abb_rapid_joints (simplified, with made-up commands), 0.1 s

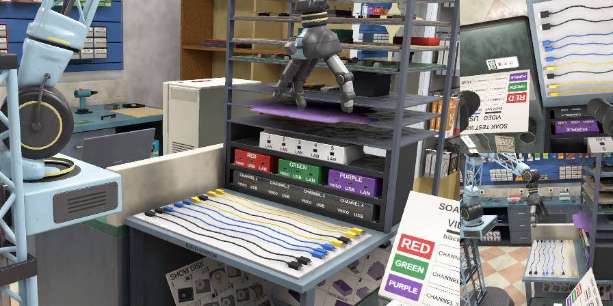R joints 27 15 5 103 -5 53 -101, 647 -260 411, 13 -10 -99, 14 99 -9, 119, tips 0 -74 176, 30 125 156, 0 68 178, -30 125 157. Torso joints 630. Base. Camera -443 -998 579, 71 67 -23, 69 -72 3
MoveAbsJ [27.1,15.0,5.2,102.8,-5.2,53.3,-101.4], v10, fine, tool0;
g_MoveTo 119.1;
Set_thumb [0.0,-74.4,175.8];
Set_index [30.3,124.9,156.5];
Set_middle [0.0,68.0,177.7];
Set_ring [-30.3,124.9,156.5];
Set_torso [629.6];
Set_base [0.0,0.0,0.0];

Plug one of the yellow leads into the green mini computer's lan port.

MoveAbsJ [25.1,16.2,5.9,102.5,-2.9,48.8,-95.9], v300, fine, tool0;
g_MoveTo 103.0;
Set_thumb [0.0,-66.9,175.8];
Set_index [30.3,124.5,156.4];
Set_middle [0.0,56.4,177.7];
Set_ring [-30.3,124.5,156.4];
Set_base [0.2,0.0,0.0];
